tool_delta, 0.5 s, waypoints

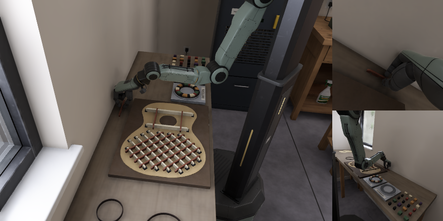R -186 842 1111, -12 99 1, -97 -12 19, 1, tips 19 41 148, 21 71 150, 8 52 89, -13 48 80. Base. Camera 865, 3 61 79, 100 -5 0

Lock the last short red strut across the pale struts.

R500500503500500500499t500504501i501494500m499500500r500500501 B500500500
